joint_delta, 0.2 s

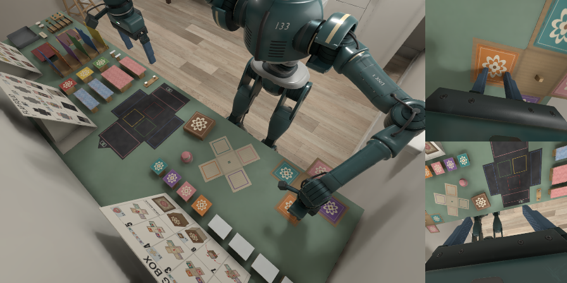R joints 139 29 -124 71 -49 99 -148, 498 -224 1219, 0 0 -100, 0 -100 0, 110. L joints 88 65 -110 84 -88 68 -76, 468 435 834, 0 0 -100, -100 7 0, 34. Torso joints 388. Base. Camera 753 365 1643, -32 -38 -87, -67 74 -8

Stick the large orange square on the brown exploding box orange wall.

R501501500501500500500500 L515517504531492516514500 B500500500
